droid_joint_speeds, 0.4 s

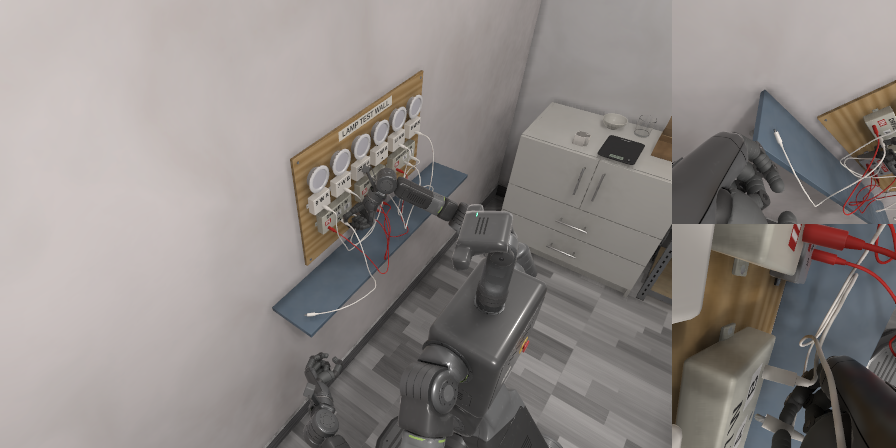R joints 61 42 -39 86 76 -85 142, 587 -199 1067, 42 83 -35, -1 -39 -92, 0, tips 18 35 106, 19 55 108, 7 45 62, -10 43 55, -23 42 50. L joints -32 47 17 130 106 -38 44, 316 198 1009, 7 -100 -6, -94 -8 33, 9, tips 17 -30 106, 17 -64 108, 6 -43 74, -10 -40 66, -21 -38 59. Torso joints 336. Base. Camera -169 691 2149, 49 -55 -68, -78 -63 -5

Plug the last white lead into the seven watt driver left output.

[-0.03, 0.01, 0.01, 0.07, -0.14, 0.10, 0.17, 1.00, 0.002, 0.022, -0.014, 0.005, -0.021, -0.016, 0.000, 0.000, 0.000, 0.000, 0.000, 0.003, 0.000, 0.000, 0.000, 0.00, 0.00, 0.00, 0.00, 0.00, 0.00, 0.00, 0.91, 0.000, 0.000, 0.000, 0.000, 0.000, 0.000, 0.000, 0.000, 0.000, 0.000, 0.000, 0.000, 0.000, 0.000, 0.000, 0.000, 0.000, 0.000, 0.000]
